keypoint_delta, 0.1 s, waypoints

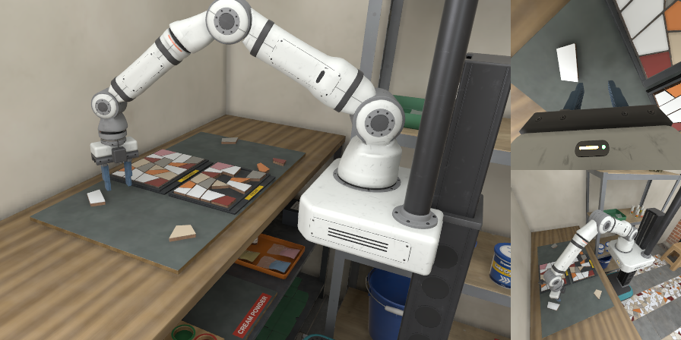R -356 508 1034, 0 100 0, 81 0 58, 46. Base. Camera 573, 1 40 92, 100 -4 0

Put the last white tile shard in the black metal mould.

R442516498494500505501501494 B501500500
